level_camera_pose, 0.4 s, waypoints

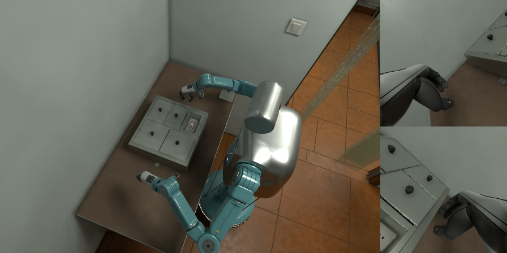R 68 1255 953, 2 100 -5, -95 3 32, 30, tips 15 24 124, 22 69 126, 4 69 125. L -133 1218 396, -18 98 10, 86 21 -47, 28, tips 15 -25 125, 22 -69 125, 4 -69 126. Base. Camera 1426, 6 86 51, 100 -7 0
R517814488502600495405503532030t500500500i500500500m500500500 L467804349482598510586521453028t500500500i500500500m500500500 B500500500

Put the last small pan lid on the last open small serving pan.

R541821516505600492403507524030i500499500 L467805349482598510586520453029i500499500
